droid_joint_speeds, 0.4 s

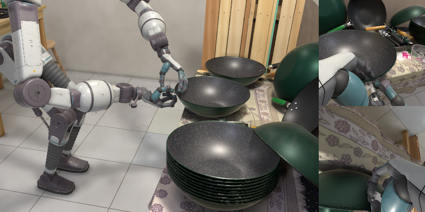R joints 39 27 -57 97 -70 -25 -61, 660 24 634, 88 22 42, 27 50 -82, 0, tips 16 43 134, 35 69 135, 9 55 90. L joints 74 51 -81 111 30 -35 87, 622 45 652, -12 -57 -81, -99 6 10, 68, tips 26 -29 153, 33 -115 156, 4 -121 155. Torso joints 394. Base. Camera 923 -1478 1347, -20 87 -46, 97 23 2

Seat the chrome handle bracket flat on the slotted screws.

[0.00, 0.00, 0.00, 0.00, 0.00, 0.00, 0.00, 1.00, 0.011, 0.011, -0.001, -0.011, -0.013, -0.003, 0.000, 0.000, 0.000, 0.00, 0.00, 0.00, 0.00, 0.00, 0.00, 0.00, 0.56, 0.000, 0.000, 0.000, -0.020, -0.018, -0.007, 0.018, 0.000, 0.000, 0.000, 0.000, 0.000, 0.000]
